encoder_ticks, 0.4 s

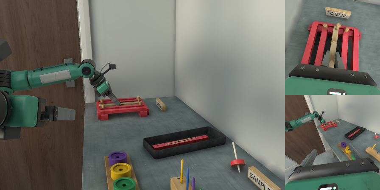R joints 2 48 -4 142 -105 54 -16, 439 -163 222, 48 79 -37, 86 -51 3, 110. L joints 33 47 -27 86 46 -64 8, 723 449 42, 59 -4 -80, -12 -99 -4, 19. Torso joints 676. Base. Camera 478 -686 386, 30 92 -26, 95 -31 -2
2066,2595,2007,3664,855,2663,1870,110,2426,2581,1741,3023,2574,1322,2142,19,676,0,0,2048

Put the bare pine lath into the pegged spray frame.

2066,2595,2006,3663,855,2663,1870,110,2423,2581,1749,3013,2597,1330,2134,0,675,0,0,2047
